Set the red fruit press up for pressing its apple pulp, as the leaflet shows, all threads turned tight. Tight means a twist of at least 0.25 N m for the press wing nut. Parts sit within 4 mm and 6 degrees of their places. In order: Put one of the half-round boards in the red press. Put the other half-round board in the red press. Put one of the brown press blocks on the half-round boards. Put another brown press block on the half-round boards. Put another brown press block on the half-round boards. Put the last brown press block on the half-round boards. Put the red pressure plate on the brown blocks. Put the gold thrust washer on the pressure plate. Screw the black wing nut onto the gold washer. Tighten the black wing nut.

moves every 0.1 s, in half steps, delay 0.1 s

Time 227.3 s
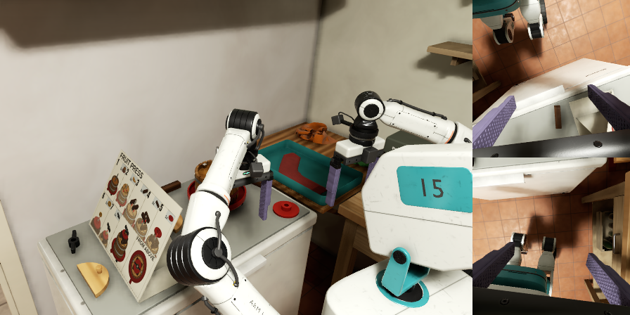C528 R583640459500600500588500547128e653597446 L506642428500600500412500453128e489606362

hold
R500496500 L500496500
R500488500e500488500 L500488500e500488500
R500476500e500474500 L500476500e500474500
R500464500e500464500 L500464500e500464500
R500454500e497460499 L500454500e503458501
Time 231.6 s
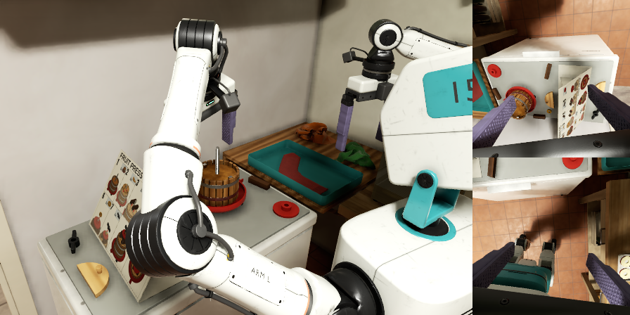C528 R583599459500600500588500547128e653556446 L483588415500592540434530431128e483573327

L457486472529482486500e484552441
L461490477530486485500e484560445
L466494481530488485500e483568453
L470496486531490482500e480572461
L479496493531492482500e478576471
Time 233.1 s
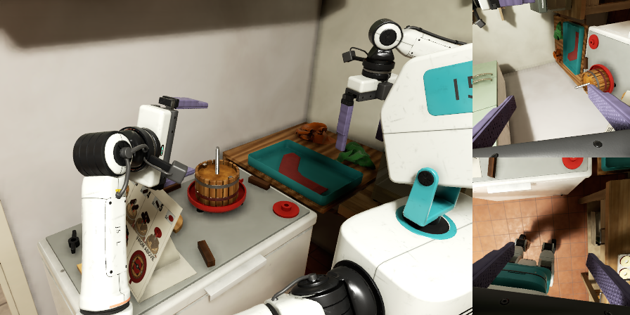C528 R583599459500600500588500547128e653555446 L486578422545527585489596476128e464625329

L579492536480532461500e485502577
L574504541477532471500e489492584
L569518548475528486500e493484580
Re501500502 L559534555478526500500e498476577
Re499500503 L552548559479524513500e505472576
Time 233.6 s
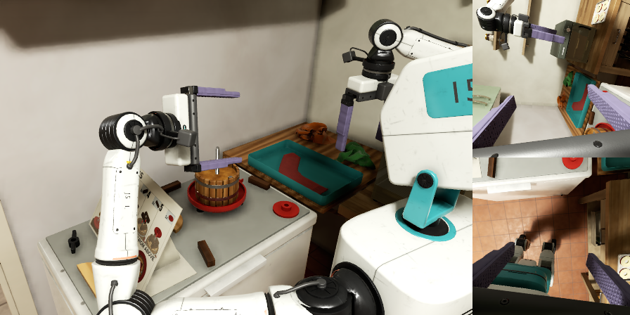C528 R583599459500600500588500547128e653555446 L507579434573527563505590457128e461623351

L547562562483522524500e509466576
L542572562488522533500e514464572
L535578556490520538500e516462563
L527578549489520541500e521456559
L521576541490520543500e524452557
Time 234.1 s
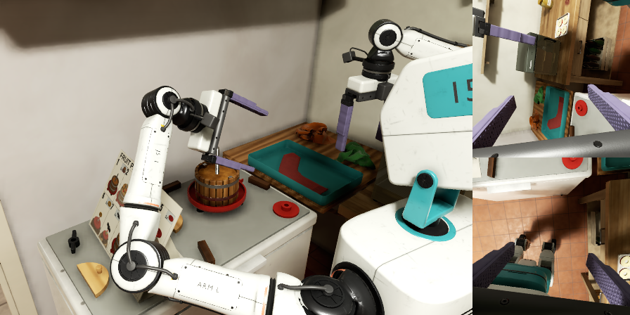C528 R583599459500600500588500547128e653556446 L517596450574552543475581446128e464615368

L513572534490518543500e527454554
L505564527488518544500e531454547
L497558521488516542500e532452542
L490548516489514541500e532452533
L484540513490512538500e531454527
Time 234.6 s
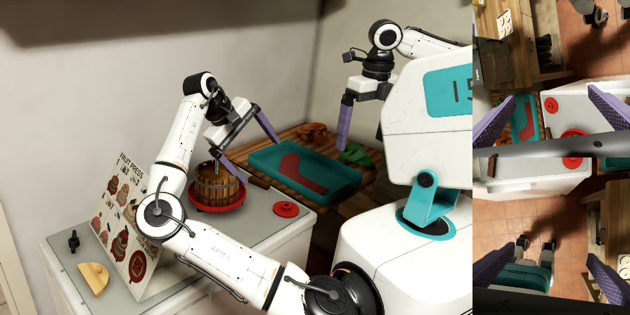C528 R583599459500600500588500547128e653556446 L520616459550584521433552447128e473599384

L478532509491512536500e531456522
L476526505490510534500e530462520
L472518503491508531500e530466519
L472512503492506529500e528468515
L473506500493506526500e526472512
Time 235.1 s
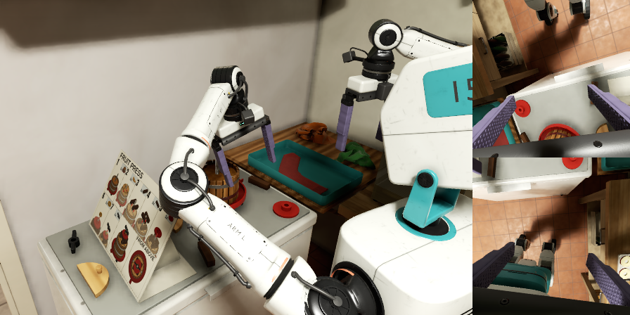C528 R583599459500600500588500547128e653556446 L514623461524597509417525450128e480590389

L477502498494504523500e523476511
L479500497494502519500e520480508
L483500497495502516500e516482505
L487500500496502513500e513486504
L491498500497502508500
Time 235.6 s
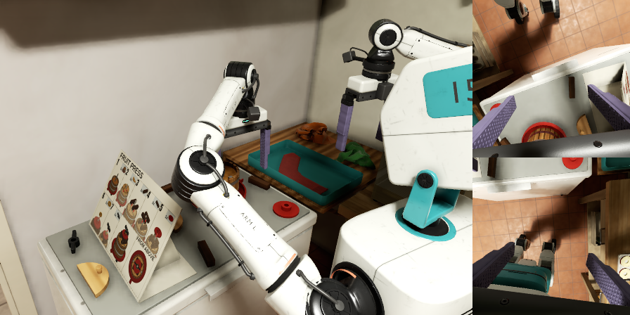C528 R583599459500600500588500547128e653556446 L507624460503600501412503453128e486583392

L496498500
hold
hold
L499500498500498500500
L492494497501492502500
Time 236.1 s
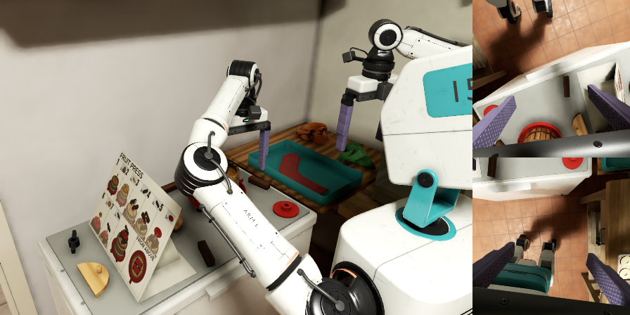C528 R583599459500600500588500547128e653556446 L506624460500600500412500453128e487583392

L482488496501486502500e504484489
L468494494500478500500e499482480
L457504490500472500500
L452512488500470500500
L452516488500470500500
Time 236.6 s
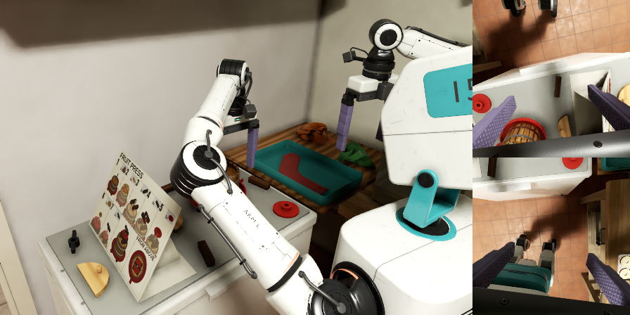C528 R583599459500600500588500547128e653556446 L498623458500600500422500437128e486581389

L454520489500470500500
L457522490500472500500
L465518493500478500500
L475514495500484500500
L487508497500490500500
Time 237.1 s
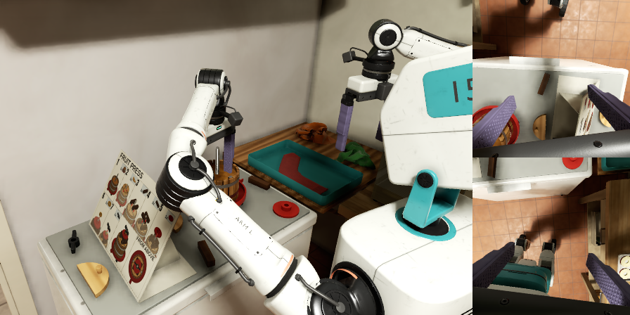C528 R583599459500600500588500547128e653556446 L487629455500600500441500419128e480584384

hold
hold
hold
B507500504
B519500510
B532500517
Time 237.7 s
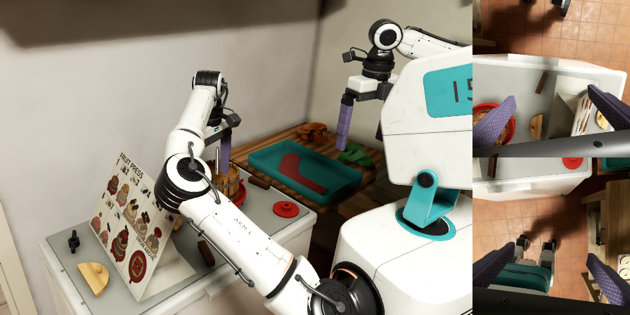C528 R582599459500600500588500547128e652556447 L486629455500600500443500418128e479584384

B543501523
L496504502 B552502528
B558502531
B562502533
L498500501 B562502533
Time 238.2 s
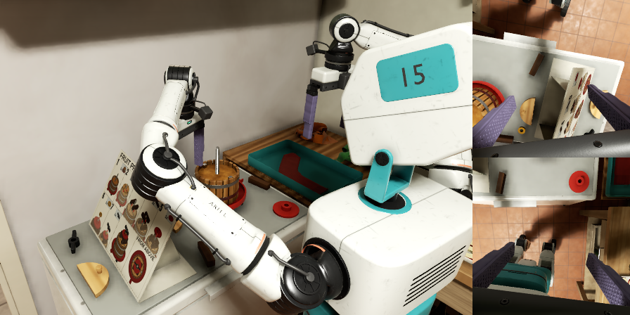C528 R558599481500600500583500556128e626556480 L463629467500600500452500412128e462584396

R498500501 B558501532
B552501528
B543501524
B533501518
L504498498 B521501511
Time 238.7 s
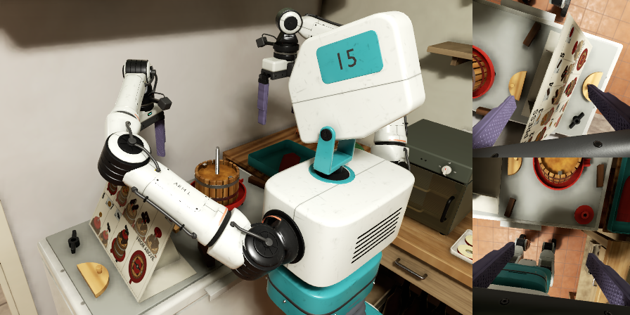C528 R531599502500600500576500565128e600556505 L437629477500600500462500408128e446584405

B508500505
L504498498
hold
R502500499
hold
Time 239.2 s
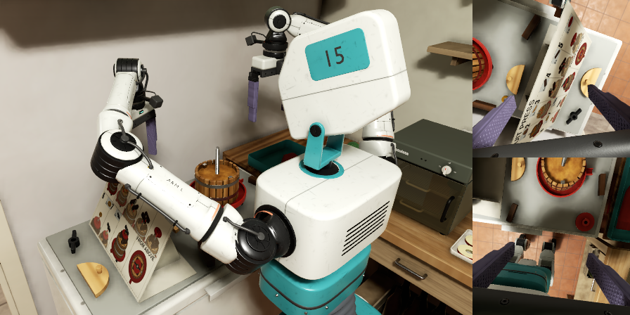C528 R528599503500600500575500566128e599556507 L435629477500600500463500407128e445584406

hold
hold
hold
hold
L491510496501490502500
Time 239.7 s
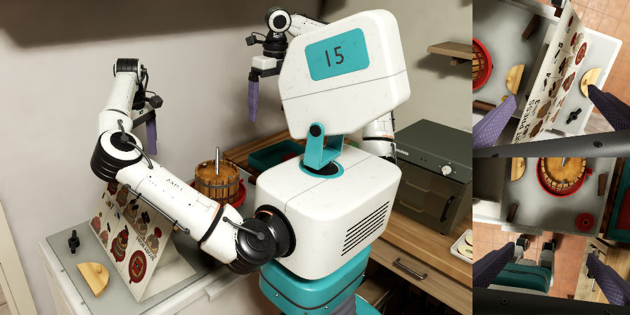C528 R528599503500600500575500566128e599556507 L434629477500600500463500407128e445584406

L485520492501480502500
L479530488500472504500
L475536486501466506500
L473538487501464506500
L473538487501464506500
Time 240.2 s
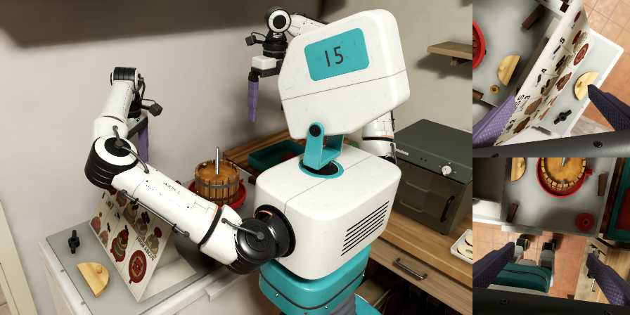C528 R527599504500600500575500566128e599556507 L429636474496600500486500401128e442587401

L475538486501464506500
L475538486500464504500
L475538486498462505500
L474540484499462507500
L475540486499464507500e496504493
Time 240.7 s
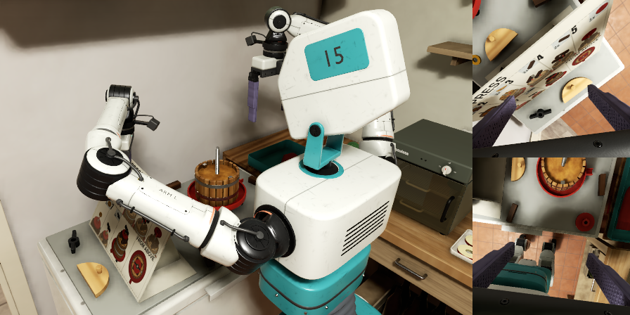C528 R527599503500600500575500566128e599556507 L422647470491600498522500402128e440591398

L477538485498464505500
L477536485498464505500
L477540485496464506460
L477540485496464506460
L477540485496464504460
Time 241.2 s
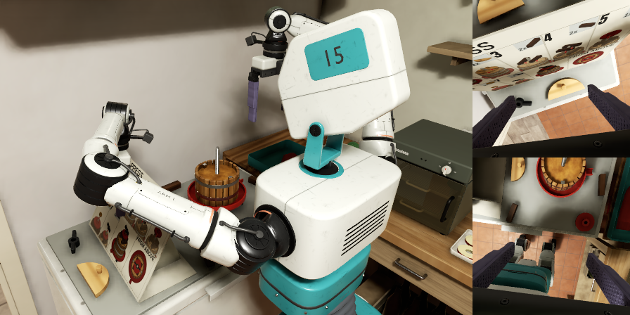C528 R527599503500600500575500566128e599556507 L416657466487599492551500414128e439592398

L477540485497464504500
L478540484496464504460
L478540484496464504460
L481540485496464504460
L484542486496464504478
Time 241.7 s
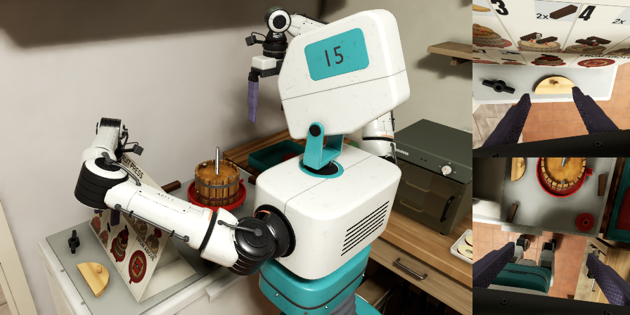C528 R527599503500600500575500566128e599556507 L410668462488598484578499437064e438597400

L484542486496464504500
L486542485495464503500
L487542484495464503500
L488544486495464503500e501516520
L488544486495464503500
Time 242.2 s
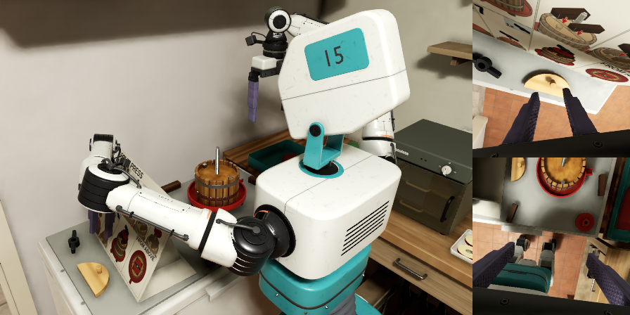C528 R527599503500600500575500566128e599556507 L406681457493596474596500471042e437603406

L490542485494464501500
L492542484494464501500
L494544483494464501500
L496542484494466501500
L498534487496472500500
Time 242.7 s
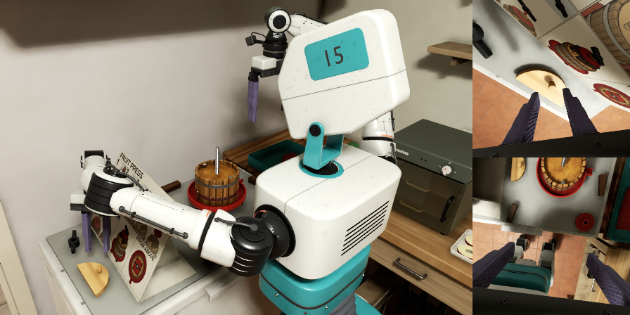C528 R527599503500600500575500566128e599556507 L404692453501595468600500503042e437609410

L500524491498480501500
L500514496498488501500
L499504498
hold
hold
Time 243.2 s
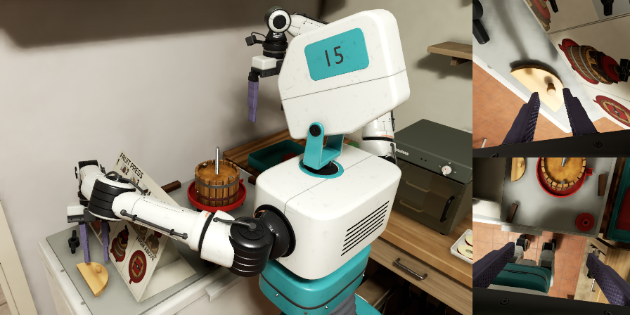C528 R527599504500600500575500566128e599556507 L404698451507594466598500520042e437614412

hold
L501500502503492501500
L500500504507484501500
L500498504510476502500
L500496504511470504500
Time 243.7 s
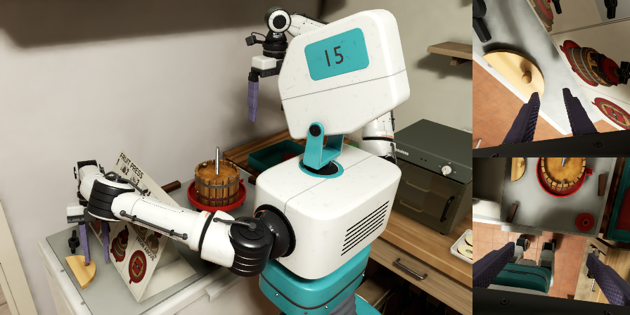C528 R528599504500600500575500566128e599556507 L404697452509595470596500527042e436613410

L499496507509468504500
L499496507509466504500
L500496509512466505500
L499496507510466506500
L497496508510466506500
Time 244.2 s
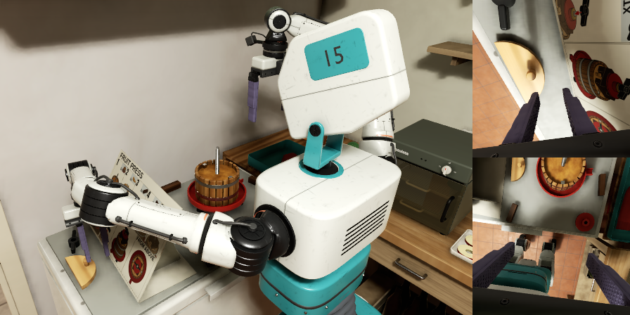C528 R527599504500600500575500566128e599556507 L403696454511598483583500556042e434612403

L496496509508466507500
L495498507508468507500
L496500506508468507500
L496498504507466510500
L495496507507466510500
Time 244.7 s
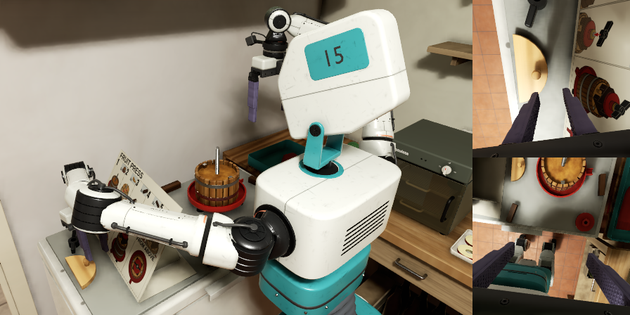C528 R527599503500600500575500566128e599556507 L402696455508599494561500580042e434610396

L495498507507466510500
L494500505504466509500
L491498504504468509500
L492498506504468512500
L494500505504466512500
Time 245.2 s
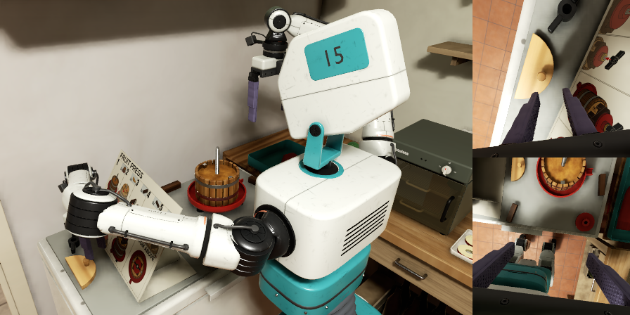C528 R527599504500600500575500566128e599556507 L400695457499600500532500595042e434608392

L494500505504466512500
L492500502501466511500e499506494
L492500502501466511500e496514497
L492502502501466511500
L492502502499468512500
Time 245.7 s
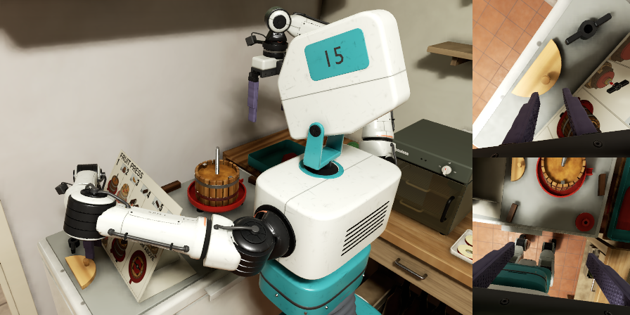C528 R528599504500600500575500566128e599556507 L399695458489599500503500600042e433609391

L492502502497468513500
L494502501497466513500
L494502501498466510500
L495504498496466511500
L494504496495466512500e501514520
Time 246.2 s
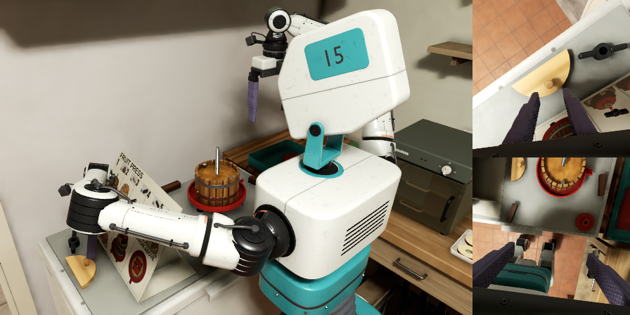C528 R528599504500600500575500566128e599556507 L397696458480598494471500596042e434608395

L495504498496466511500
L496506496496468509500
L497504495494470510500
L497504495495474507500
L499504498496480506500
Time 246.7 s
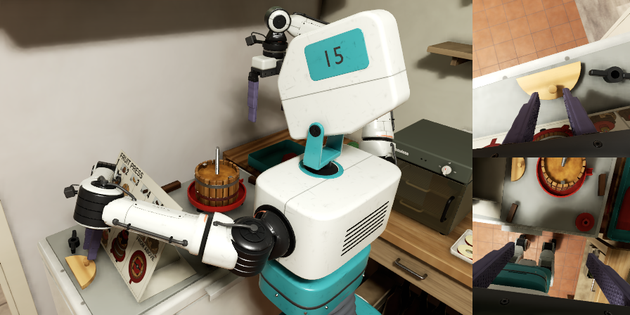C528 R528599503500600500575500566128e599556507 L395697457474595481441500581042e435610403

hold
L500500500
hold
hold
L491518500
L484534499
